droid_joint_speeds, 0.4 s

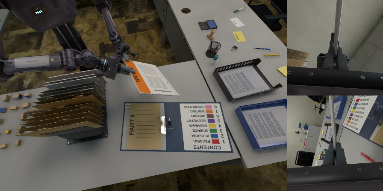R joints 66 15 -86 85 -11 -24 136, 595 202 1078, 58 72 -38, 16 -56 -81, 4. L joints -29 19 -6 111 7 29 -44, 488 221 1044, 92 -20 32, -17 56 81, 7. Torso joints 820. Base. Camera 982 62 1616, -41 20 -89, 52 85 -5

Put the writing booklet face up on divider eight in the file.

[0.00, 0.00, 0.01, 0.00, -0.03, 0.00, 0.01, 0.80, 0.00, 0.00, 0.00, 0.00, 0.00, 0.00, 0.00, 1.00, 0.000, 0.000, 0.000, 0.000]
